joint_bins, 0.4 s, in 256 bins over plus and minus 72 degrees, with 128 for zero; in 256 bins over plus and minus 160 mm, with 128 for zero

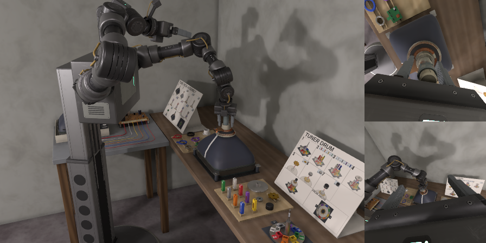R joints 122 49 -44 140 -71 6 -29, 385 -124 1495, 61 74 -29, 78 -61 8, 110. L joints 105 13 -130 87 -66 10 62, 577 234 990, 4 23 -97, 99 -15 0, 56. Torso joints 828. Base. Camera 599 -1378 1650, -15 92 -37, 99 15 -1

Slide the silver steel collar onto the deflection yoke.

128 128 128 128 128 128 128 255 129 128 128 129 127 128 128 157 128 128 128 128
